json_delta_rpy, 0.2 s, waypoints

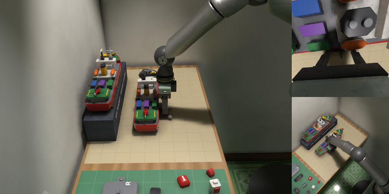R 643 -19 26, 0 0 -100, -5 -100 0, 64. Camera 660 850 649, 6 -83 -55, -100 -3 -6

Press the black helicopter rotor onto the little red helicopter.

{"arm": {"position": {"x": 0.0, "y": 0.0, "z": -6.0}}}
